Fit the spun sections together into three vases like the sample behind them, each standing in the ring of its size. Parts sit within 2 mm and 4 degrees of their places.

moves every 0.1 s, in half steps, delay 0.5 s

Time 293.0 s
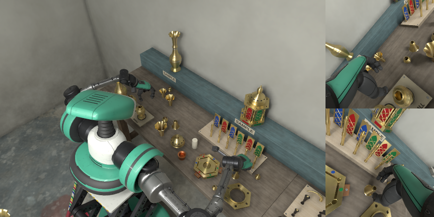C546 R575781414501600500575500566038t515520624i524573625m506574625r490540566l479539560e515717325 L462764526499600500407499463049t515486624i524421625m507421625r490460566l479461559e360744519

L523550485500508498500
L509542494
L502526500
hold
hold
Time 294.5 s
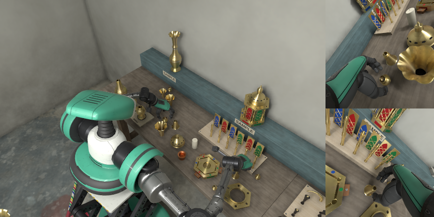C546 R575781414500600500575500566038t515520624i524573625m506574625r490540566l479539560e515717325 L486790511499600500400499491049t515486624i524421625m507421625r490460566l479461559e380759517

hold
Lt501497500i500503500m500502500
Lt501495500i500505500m500505500
Li500505500
Lt501495500i500505500m500505500
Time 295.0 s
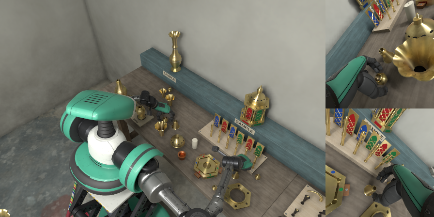C546 R575781414500600500575500566038t515520624i524573625m506574625r490540566l479539560e515717325 L486795511500600500400500491049t514485624i524421625m507421625r490460566l479461559e379761516

Lt501495500i500505500m500505500
Li500505500
Lt500495500i500505500m500505500
Lt500495500i500505500m500505500
Lt500494500i500505500
Lt500494500i500505500m500505500
Lt501497500i500505500m500505500
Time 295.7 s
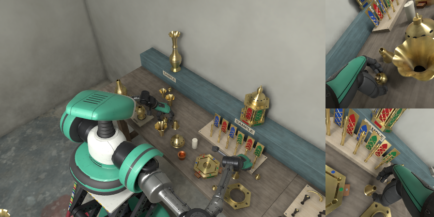C546 R575781414500600500575500566038t515520624i524573625m506574625r490540566l479539560e515717325 L486795511500600500400500491040t515483624i524428625m507428625r490460566l479461559e379761516

Lt501496500i500501500m499500500
Lt501491498i499502499m500501499r500500499
Lt501486497i499504498m500503498r500500497l500500498
L500502500t501485497i499506498m500505498l501500497
L500500500r500500497
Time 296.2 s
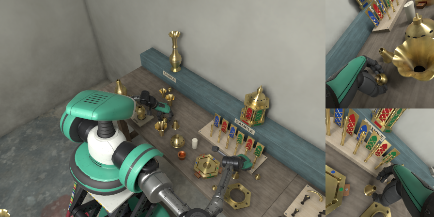C546 R575781414500600500575499566038t515520624i524573625m506574625r490540566l479539560e515717325 L486795510500600500400500491031t514480625i524435626m507434625r490460566l479461559e379761516

L500496500i499507498m500506498r500500497l501499497
L500494502
L500490502r500500497l500500498
L500488500r500499497l500500498
L500486498
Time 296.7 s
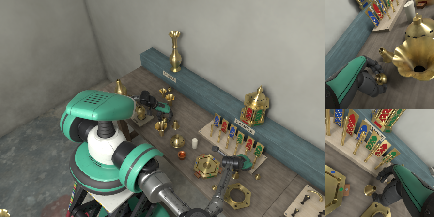C546 R575781414500600500575499566038t515520624i524573625m506574625r490540566l479539560e515717325 L486795510500600500400500491028t515479624i524435625m506435625r490460564l479461558e379761516

L500484500
L500480500r500499498l500499498
L500476500
L500476500
L500480500r499499499l500499499
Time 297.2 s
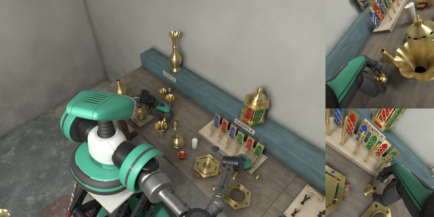C546 R575781414500600500575500566038t515520624i524573625m506574625r490540566l479539560e515717325 L486794511500600500400500491028t515478624i524436625m507435625r490460559l479461554e379760517

L500486498
L500492498
L500496500
hold
hold
